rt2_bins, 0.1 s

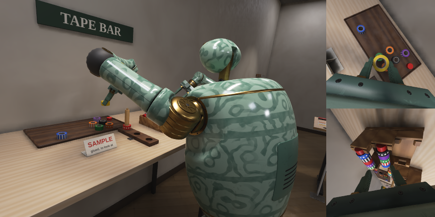R 664 -286 156, 30 67 -68, -83 -17 -53, 52. L 627 259 156, 29 42 -86, 81 -58 -1, 40. Base. Camera -224 604 345, 74 -63 -22, -63 -77 8

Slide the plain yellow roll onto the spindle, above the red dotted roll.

0 128 128 128 128 128 128 134 116 114 132 128 128 128 171 128 128 128
